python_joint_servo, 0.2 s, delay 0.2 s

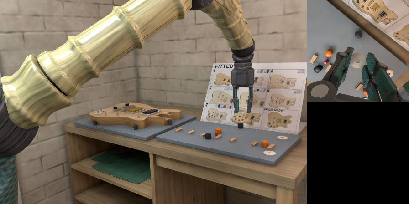R joints 136 40 17 76 -44 -67 -6, 835 -544 998, 1 0 -100, 17 -99 0, 31. Torso joints 571. Camera -277 -815 1257, 84 51 -20, 50 -86 -6
arm.servo_j([2.372, 0.694, 0.293, 1.318, -0.762, -1.174, -0.111])
arm.gripper.move(0.031)
torso.move(0.571)

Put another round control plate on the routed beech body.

arm.servo_j([2.401, 0.613, 0.313, 1.454, -0.746, -1.112, 0.054])
arm.gripper.move(0.000)
